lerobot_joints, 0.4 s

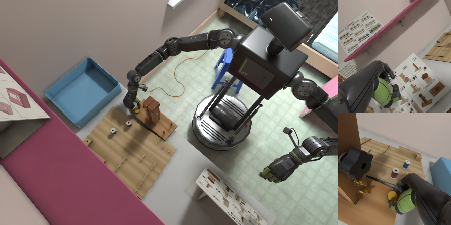R joints 40 53 -35 63 85 -53 -7, 572 -419 38, -2 35 -94, 100 3 -2, 14, tips 15 27 124, 15 66 125, 7 45 63, -10 43 56, -22 42 51. L joints 49 82 -29 127 66 -54 34, 475 295 331, 42 -11 -90, -87 24 -44, 8, tips 18 -31 106, 18 -64 108, 6 -44 74, -9 -40 66, -21 -39 59. Torso joints 406. Base. Camera 806 50 1261, -27 -23 -93, -67 75 1
{"right_j1.pos": 40.3, "right_j2.pos": 53.3, "right_j3.pos": -34.9, "right_j4.pos": 62.5, "right_j5.pos": 85.3, "right_j6.pos": -53.2, "right_j7.pos": -7.4, "right_grip.pos": 14, "right_thumb_x.pos": 15.2, "right_thumb_y.pos": 26.6, "right_thumb_z.pos": 124.3, "right_index_x.pos": 15.2, "right_index_y.pos": 66.0, "right_index_z.pos": 125.3, "right_middle_x.pos": 6.8, "right_middle_y.pos": 44.9, "right_middle_z.pos": 62.9, "right_ring_x.pos": -10.1, "right_ring_y.pos": 43.5, "right_ring_z.pos": 55.7, "right_little_x.pos": -22.0, "right_little_y.pos": 42.2, "right_little_z.pos": 50.8, "left_j1.pos": 48.8, "left_j2.pos": 81.9, "left_j3.pos": -28.5, "left_j4.pos": 127.2, "left_j5.pos": 66.3, "left_j6.pos": -54.4, "left_j7.pos": 33.6, "left_grip.pos": 9, "left_thumb_x.pos": 17.7, "left_thumb_y.pos": -30.5, "left_thumb_z.pos": 106.0, "left_index_x.pos": 17.7, "left_index_y.pos": -64.0, "left_index_z.pos": 108.0, "left_middle_x.pos": 6.5, "left_middle_y.pos": -43.8, "left_middle_z.pos": 73.7, "left_ring_x.pos": -9.5, "left_ring_y.pos": -40.0, "left_ring_z.pos": 65.8, "left_little_x.pos": -21.4, "left_little_y.pos": -39.4, "left_little_z.pos": 59.1, "t1.pos": 405.7, "forward.pos": 0.0, "left.pos": 0.0, "turn_left.pos": 0.0}

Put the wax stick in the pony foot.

{"right_j1.pos": 40.6, "right_j2.pos": 53.0, "right_j3.pos": -35.1, "right_j4.pos": 61.9, "right_j5.pos": 85.3, "right_j6.pos": -53.7, "right_j7.pos": -7.4, "right_grip.pos": 14, "right_thumb_x.pos": 15.2, "right_thumb_y.pos": 25.0, "right_thumb_z.pos": 124.4, "right_index_x.pos": 15.2, "right_index_y.pos": 66.6, "right_index_z.pos": 125.3, "right_middle_x.pos": 6.7, "right_middle_y.pos": 44.4, "right_middle_z.pos": 63.2, "right_ring_x.pos": -10.2, "right_ring_y.pos": 43.7, "right_ring_z.pos": 55.5, "right_little_x.pos": -21.6, "right_little_y.pos": 42.2, "right_little_z.pos": 50.8, "left_j1.pos": 48.8, "left_j2.pos": 81.8, "left_j3.pos": -28.5, "left_j4.pos": 127.2, "left_j5.pos": 66.3, "left_j6.pos": -54.4, "left_j7.pos": 33.5, "left_grip.pos": 9, "left_thumb_x.pos": 17.7, "left_thumb_y.pos": -30.5, "left_thumb_z.pos": 106.0, "left_index_x.pos": 17.7, "left_index_y.pos": -63.9, "left_index_z.pos": 107.9, "left_middle_x.pos": 6.5, "left_middle_y.pos": -44.1, "left_middle_z.pos": 73.4, "left_ring_x.pos": -9.5, "left_ring_y.pos": -40.0, "left_ring_z.pos": 65.8, "left_little_x.pos": -21.3, "left_little_y.pos": -39.5, "left_little_z.pos": 59.1, "t1.pos": 405.7, "forward.pos": 0.0, "left.pos": -0.1, "turn_left.pos": 0.0}
